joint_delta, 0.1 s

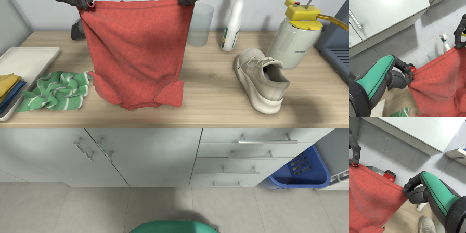R joints 95 46 -68 126 40 -71 75, 519 -24 1169, 47 30 -83, 84 12 53, 0, tips 16 47 122, 24 53 125, 6 53 124, -10 43 56, -22 42 51. L joints 49 59 -15 129 55 -66 42, 518 184 1170, 47 -32 -82, -84 12 -53, 0, tips 16 -40 124, 23 -52 125, 8 -53 125, -10 -43 56, -22 -42 51. Torso joints 250. Base. Head 0 46. Camera 131 0 1294, 61 0 -80, 0 -100 0

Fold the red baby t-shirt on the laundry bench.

R493525507501511519484501t501515493i498491496m500492495r500500500l501499501 L527472468496472484511500t502479491i498511495m498510495r500500500l500500500 B496513500
